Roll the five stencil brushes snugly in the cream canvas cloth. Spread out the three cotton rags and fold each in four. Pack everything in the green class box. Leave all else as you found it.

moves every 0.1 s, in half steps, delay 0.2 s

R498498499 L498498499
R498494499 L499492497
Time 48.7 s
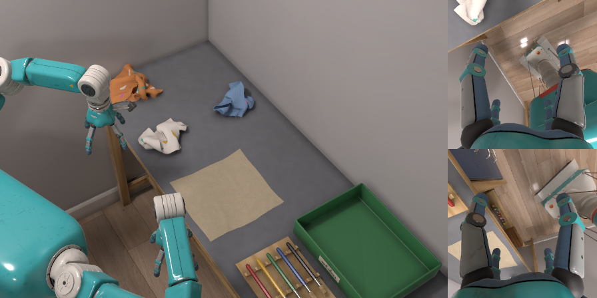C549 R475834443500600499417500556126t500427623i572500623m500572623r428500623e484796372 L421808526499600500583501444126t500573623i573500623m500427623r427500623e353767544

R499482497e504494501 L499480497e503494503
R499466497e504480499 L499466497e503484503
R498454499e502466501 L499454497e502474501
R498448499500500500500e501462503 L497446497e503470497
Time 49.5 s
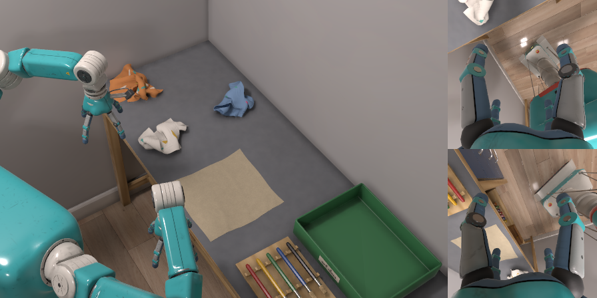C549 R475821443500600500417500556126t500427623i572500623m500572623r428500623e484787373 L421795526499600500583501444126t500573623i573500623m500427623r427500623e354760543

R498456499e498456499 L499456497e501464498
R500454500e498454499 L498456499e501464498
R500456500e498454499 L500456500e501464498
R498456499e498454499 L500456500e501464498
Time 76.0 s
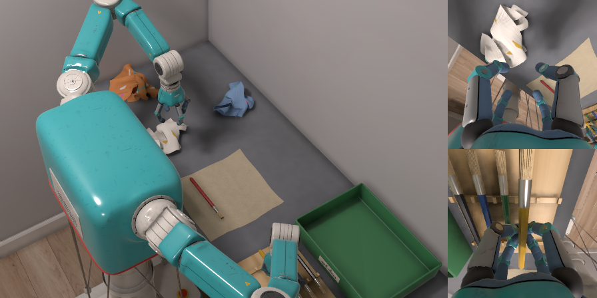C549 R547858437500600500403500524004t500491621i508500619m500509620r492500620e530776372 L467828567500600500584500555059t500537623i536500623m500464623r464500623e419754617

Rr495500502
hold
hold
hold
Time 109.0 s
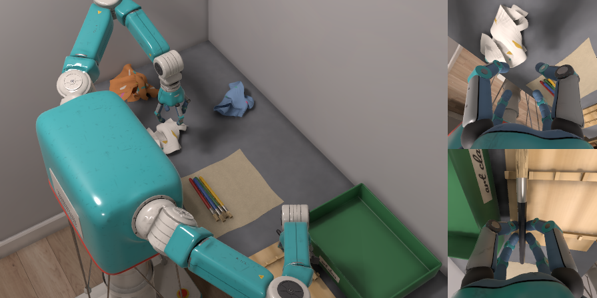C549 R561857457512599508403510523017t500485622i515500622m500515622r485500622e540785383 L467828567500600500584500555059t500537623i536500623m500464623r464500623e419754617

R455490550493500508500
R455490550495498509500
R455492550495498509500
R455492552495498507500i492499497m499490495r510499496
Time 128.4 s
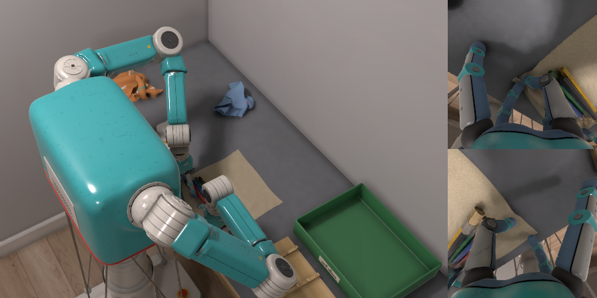C549 R504867479499600500416500446031t500477623i596500609m500522623r404500608e538818416 L474868533500600500583499555000t500507620i576500622m500496619r420500620e462778593

hold
hold
R500502500
R500504500
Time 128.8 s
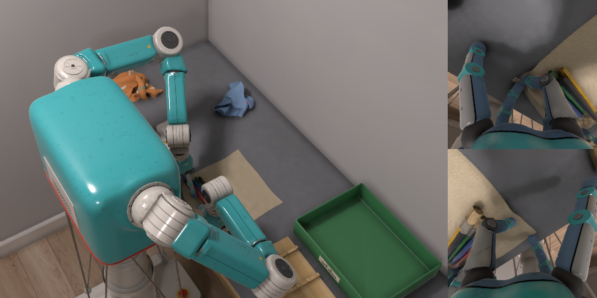C549 R504867479499600500416500446031t500477623i596500609m500522623r404500608e538818416 L474868533500600500583499555000t500507620i576500622m500496619r420500620e462778593

R500506500
R499506502
R499506502
R500504500
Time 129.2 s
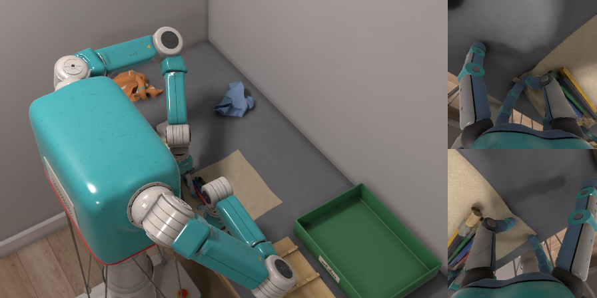C549 R504869479499600500416500446031t500477623i596500609m500522623r404500608e538818416 L474868533500600500583499555000t500507620i576500622m500496619r420500620e462778594

R498506499
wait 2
R500504500t500504500m500498501
R501504503m500497501
R503504503t500505500
Rt500505500m500501500
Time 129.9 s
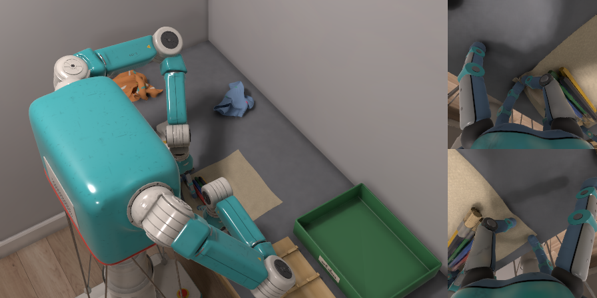C549 R504869479500600500416500445031t500478623i596500609m500522623r404500608e537819416 L474868533500600500583499555000t500507620i576500622m500496619r420500620e462778593

R506506502t500505500
R506506502t500505500
R504506501t500505500
R504506501t500505500m500500501
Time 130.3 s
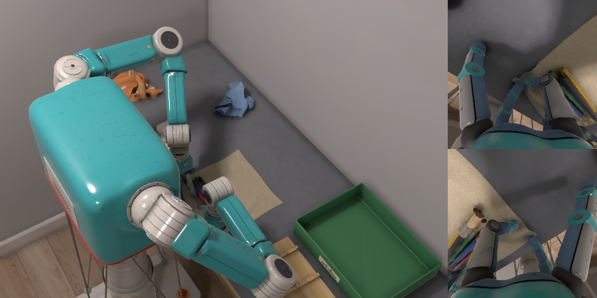C549 R505869480499600500416500445026t500484623i596500609m500524623r404500608e538818416 L474868533501600500583499555000t500507620i576500622m500496619r420500620e462778593

Rt500505500
R502506501t500507496i499500501m500488496r502500502
R504506501t500515491i496500503m500475489r504500503
Rt500519486i495500504m500467481r505500504
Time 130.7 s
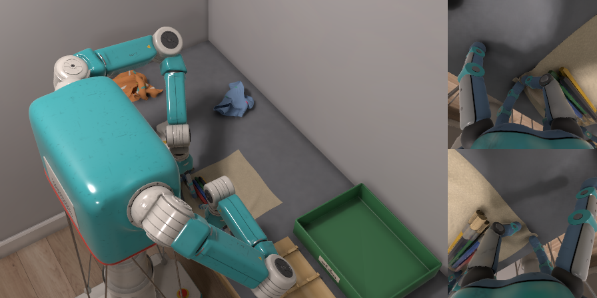C549 R505869480499600500416500445023t500490623i596500609m500526623r404500608e538818416 L474868533501600500583499555000t500507620i576500622m500496619r420500620e462778593

R502500501t500514490i495500504m500477486r505500504
Rt500512492i495500504r505500504
Ri495500504m500482489r505500504
Ri494500504m500481489r506500504
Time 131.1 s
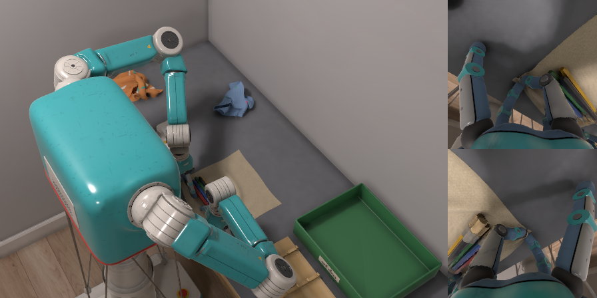C549 R506870481499600500416499446000t500498618i592500612m500511618r408500612e538818416 L474868533500600500583499555000t500507620i576500622m500496619r420500620e462778593

R500496500t500513491i494500504m500480488r506500504 L500498500
R500490500t500514490i494500504r506500503 L500490500
R502482501t500515490i494500503m500480487r506500503 L502484501
R504478501i496500502m500479486r506500503 L504480501
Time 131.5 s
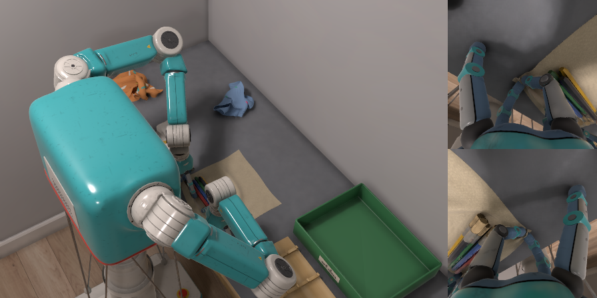C549 R506870481499600500416500446000t500498619i585500617m500511619r415500617e538818416 L474868533500600500583499555000t500507620i576500622m500496619r419500620e462778594

R504480501 L505478504
R505480504t500515489i497500501r504500502 L507480505
R509480505r503500502 L509482505
R511482506i497500501m500478485 L511484506
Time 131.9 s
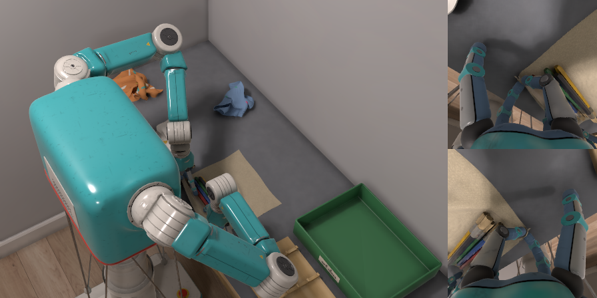C549 R507866481499600500416500446000t500498620i580500620m500511619r421500620e539817417 L475865533501600500583499555000t500507620i575500622m500496619r419500620e461775594

R513484506i498500501 L512484508
R513486506 L512484508
R512486508r501500500 L512484508
R512484508 L513486506
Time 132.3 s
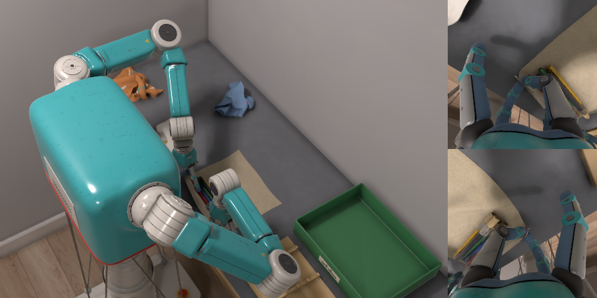C549 R509863483499600500416500446000t500499620i576500621m500511619r424500622e541815418 L477862535500600500583499555000t500507620i575500622m500496619r419500620e461773595

R513484506 L514486507e499484502
R513486506 L512484508e500482500
R513486506 L512484508
R512484508 L513486506
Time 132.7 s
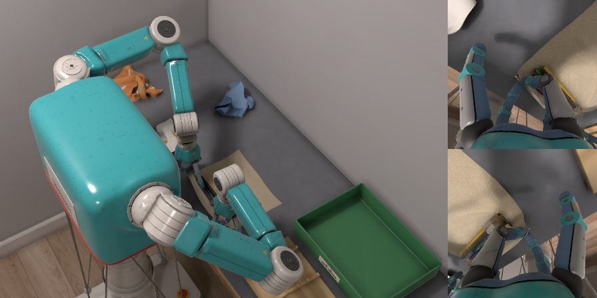C549 R512860484499600500416500446000t500499620i576500622m500511619r425500622e542813419 L480859536500600500583500555000t500507620i575500622m500496619r419500620e460770596

R512484508 L513484506
R513484506 L512484508
R513484506 L512484508
R513486506 L513486506
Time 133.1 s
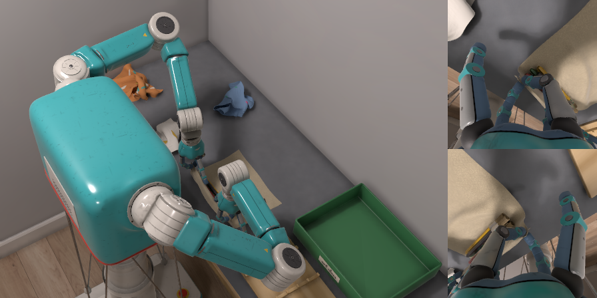C549 R515857486499600500416499446000t500499620i576500622m500511619r425500622e543811420 L483856538500600500584500555000t500507620i575500622m500496619r419500620e460767597

R511488506 L511488506
hold
R502494501
hold
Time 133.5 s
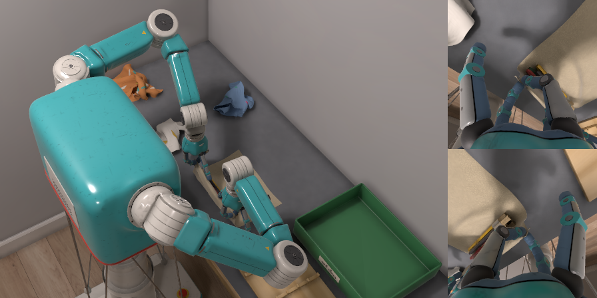C549 R518855488499600500416500446000t500499620i576500622m500511619r425500622e545809421 L486854540500600500583500555000t500507620i575500622m500496619r419500620e459765597

hold
R498498499
hold
hold
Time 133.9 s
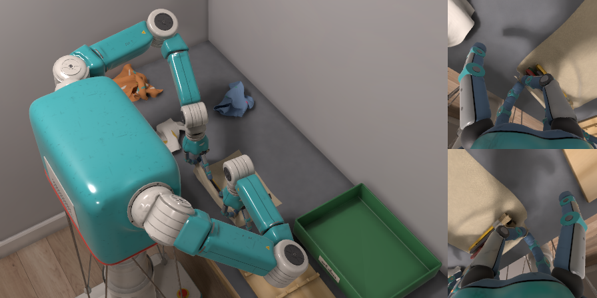C549 R519854488499600500416500446000t500499620i576500622m500511619r425500622e545809421 L486853540500600500583500555000t500507620i575500622m500496619r419500620e459765597

R503500503497500501500 L505500504497500503500
R510502508496500505500 L510502508496500505500
R514504509495500507500 L514502509495500507500
R514504509495498507500 L514502509495500507500
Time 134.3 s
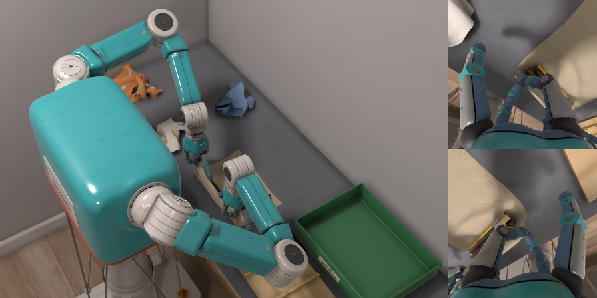C549 R519854488499600500416499446000t500499620i576500622m500511619r425500622e545809422 L487854540500600499584501555000t500507620i575500622m500496619r419500620e459765598

R512504508495498507500 L512504508495500507500
R512504508495500507500 L512504508495500507500
R514504509495500507500 L512506508495500507500
R514504509495500507500 L512506508495500507500
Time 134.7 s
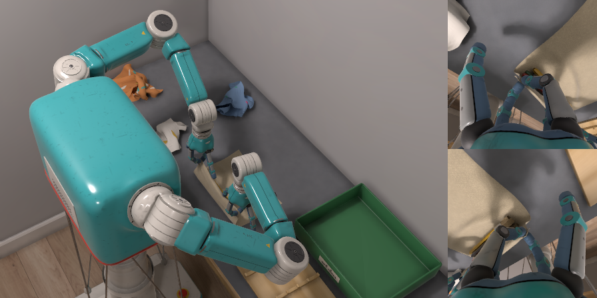C549 R522856490493600496416492446000t500499620i576500622m500511620r425500622e545808424 L489855542494600496583507555000t500507620i575500622m500496619r419500620e458767598

R512506508495500507500 L510508508495500507500
R510508508495500507500 L511508506494500506500
R508510507495500509500 L511510506493500508500
R508510507495500509500 L509510505495500509500
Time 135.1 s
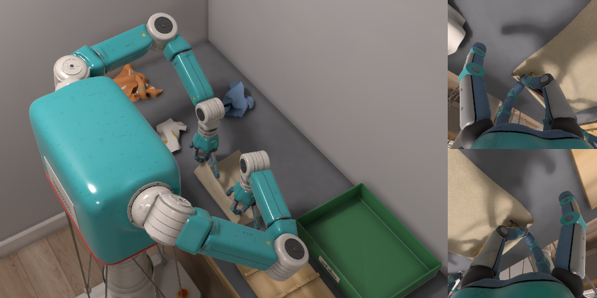C549 R525857492488599493417486446000t500499620i576500622m500511620r425500622e545808426 L492857544489599492583514555000t500507620i575500622m500496619r419500620e458770598

R509510505495500509500 L509510505495500509500
R509512505495500509500 L509510505495500509500
R508512507493500508500 L508512507495500509500
R508512507493500508500 L506512506495500509500
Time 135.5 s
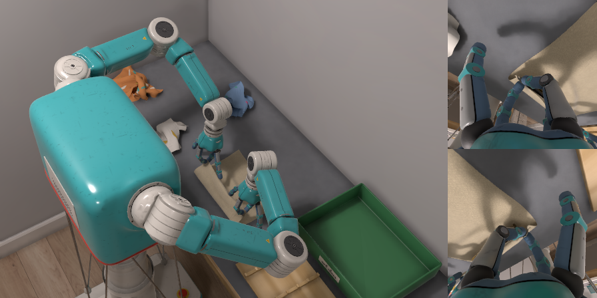C549 R527860493481598489418478447000t500499620i576500622m500511620r425500622e545809428 L494859545482598488582521554000t500507620i575500622m500496619r419500620e459774598

R505512504495500509500 L505512504493500508500
R504514501495500509500 L504512501495500507500
R502516501495500507500 L502514501495500507500
R500514500496500505500 L500516500496500505500
